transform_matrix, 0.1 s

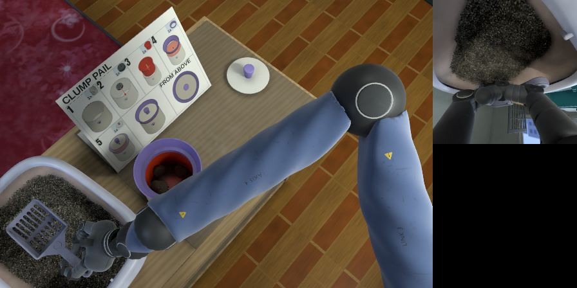R 786 133 166, 48 51 -71, -74 67 -1, 0, tips 0 -2 164, 15 -26 119, -15 32 179. Base. Camera 444 -28 1173, 30 -26 -92, -65 -76 0
matrix: -0.474 -0.740 0.477 0.786 -0.534 0.672 0.512 0.133 -0.700 -0.012 -0.714 0.166; gripper: 0.000; thumb: 0.000 -0.002 0.164; index: 0.015 -0.026 0.119; middle: -0.015 0.032 0.179
base: 0.000 0.000 0.000

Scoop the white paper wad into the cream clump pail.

matrix: -0.472 -0.758 0.450 0.751 -0.551 0.652 0.520 0.125 -0.688 -0.003 -0.726 0.176; thumb: 0.000 0.003 0.162; index: 0.015 -0.026 0.118; middle: -0.015 0.018 0.174
